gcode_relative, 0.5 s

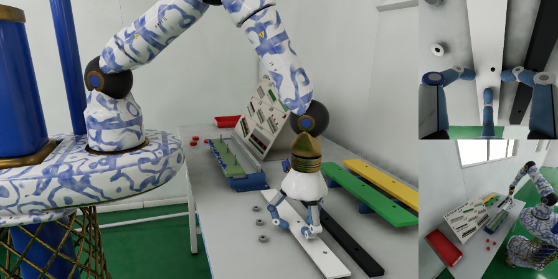R 456 -241 10, -1 0 -100, 86 -50 -1, 39, tips 0 -33 135, 27 16 133, -15 9 129. Base. Camera 176 -765 406, 15 94 -30, 98 -17 -4

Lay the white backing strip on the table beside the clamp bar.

G91 G1 X-0.3 Y-0.4 Z-11.4 A0.2 B-0.1 C-1.0 S23.5
